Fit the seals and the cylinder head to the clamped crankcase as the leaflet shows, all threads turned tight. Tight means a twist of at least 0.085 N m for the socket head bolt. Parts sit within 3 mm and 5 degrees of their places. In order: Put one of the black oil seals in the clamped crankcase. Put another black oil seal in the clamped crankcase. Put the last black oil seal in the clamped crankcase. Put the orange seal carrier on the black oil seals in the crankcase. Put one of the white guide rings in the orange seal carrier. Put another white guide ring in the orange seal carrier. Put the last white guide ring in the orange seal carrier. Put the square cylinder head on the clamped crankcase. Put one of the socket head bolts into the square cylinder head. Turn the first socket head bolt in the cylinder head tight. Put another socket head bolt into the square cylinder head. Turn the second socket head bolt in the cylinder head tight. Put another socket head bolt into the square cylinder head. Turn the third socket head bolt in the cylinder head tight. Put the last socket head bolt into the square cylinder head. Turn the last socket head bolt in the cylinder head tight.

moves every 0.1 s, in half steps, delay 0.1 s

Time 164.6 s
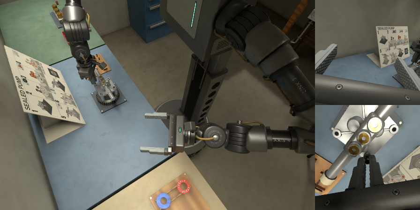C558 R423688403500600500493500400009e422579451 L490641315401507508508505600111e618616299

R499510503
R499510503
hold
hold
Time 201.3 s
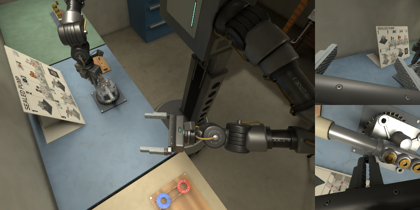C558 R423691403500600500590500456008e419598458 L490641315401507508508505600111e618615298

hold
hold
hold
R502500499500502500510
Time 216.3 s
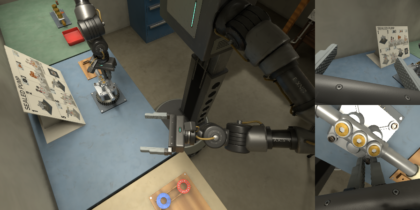C558 R438691412500600500400500507012e419583457 L490641315401507508508505600111e617615298

R501500502500372500500e500498500
R500500500500374500500e500502500
R500500500500372500500
R501500502500372500500e499506503
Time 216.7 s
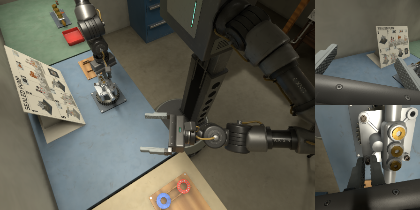C558 R438691412500600500441500419012e419583456 L490642315401507508508505600111e617615298

R500498500500372500500
R501502502500378500488
R500500500500414500500
R500500500500462500500
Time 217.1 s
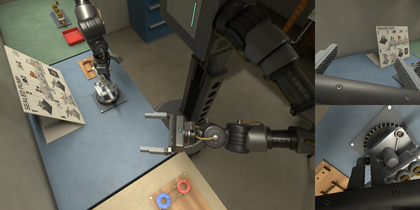C558 R438691413500600500512500401012e420582456 L490641315401507508508505600111e617615298

hold
R500500500500502500500
R500500500500540500500
R500500500500588500500
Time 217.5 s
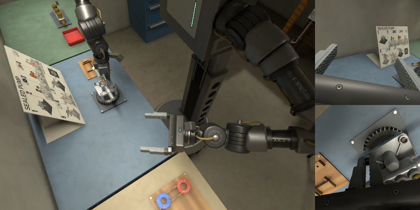C558 R438691413500600500518500402009e420582455 L490641315401507508508505600111e617615298

R500500500500618500500
R498500501500626500500
R498498501500626500500
R499498503500628500500
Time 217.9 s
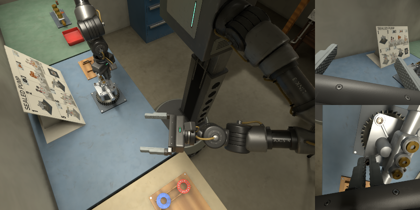C558 R438691412500600500432500427009e418588459 L490642315401507508508505600111e617615298

R501498502500626500500
R501498502500628500500e495520509
R501498502500628500500
R502498504500626500500
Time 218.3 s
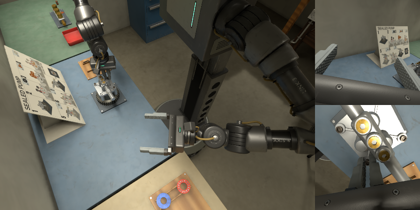C558 R438691412500600500400500507009e417592461 L490641315401507508508505600111e617615298

R502498504500626500500
R503498503500628500500e498516510
R503498503502626499500
R503498503502626499500e501502497
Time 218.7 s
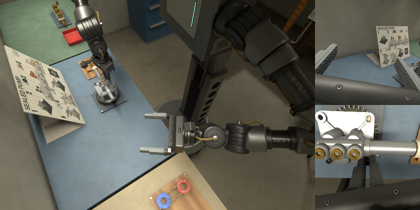C558 R438691412500600500444500583009e417596463 L490642315401507508508505600111e617615298

R505498502500626500500e500496500
R504498500500626500500
R504498500499626498500e500496496
R504498500499626498500
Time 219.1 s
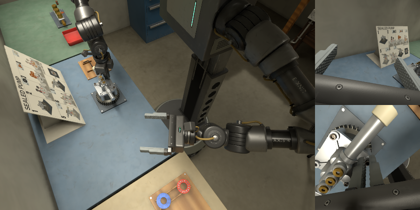C558 R438691413500600500529500596009e417597463 L490642315401507508508505600111e617615298

R504498500499628498500e500502500
R504498498499628498500e500494500
R504498498500626500500
R504498498500628500500e501508497
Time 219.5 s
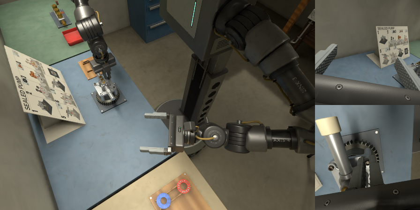C558 R438691413500600500593500537009e417596463 L490641315401507508508505600111e618615299

R503498497499628498500e499498503
R503498497499628498500e499494503
R501498497500626500500
R501498497500622500500
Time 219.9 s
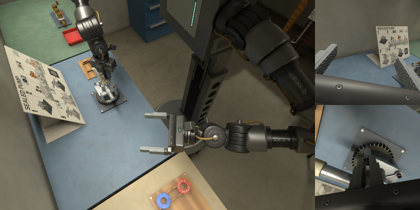C558 R438691413500600500587500451009e417597463 L490641315401507508508505600111e618615299

R501498497500586500500
R499498498498540501500
hold
hold
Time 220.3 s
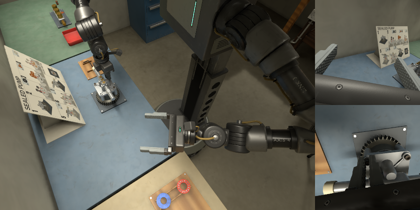C558 R438691413500600500562500421009e417600464 L490641315401507508508505600111e618615299

R499498498500500500510
R499498498500500500504
R499498498500496500500
R500498500500460500500e499486498
R501500502500412500500
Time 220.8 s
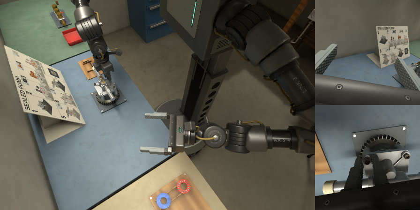C558 R438691412500600500564500423013e417599464 L490642315401507508508505600111e618615299

R501500502500382500500
R501500502500374500500e502476488
R500498500500372500500
R500498500500374500500
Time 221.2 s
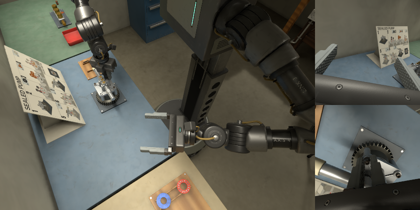C558 R438691413500600500600500494013e417594462 L490642315401507508508505600111e617615298

R500498500499374498500e501474491
R501500502499374498500
R502500499500372500500
R502500499500372500500
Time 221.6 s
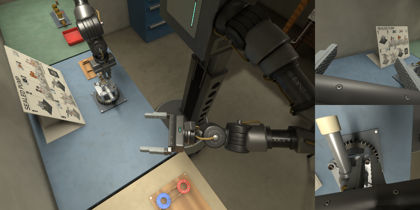C558 R438691413501600500575500566013e417590461 L490641315401507508508505600111e617615298

R499500498498374501500e504474490
R498500501498372501500
R499498503500374500500
R501498502500374500500e507476486
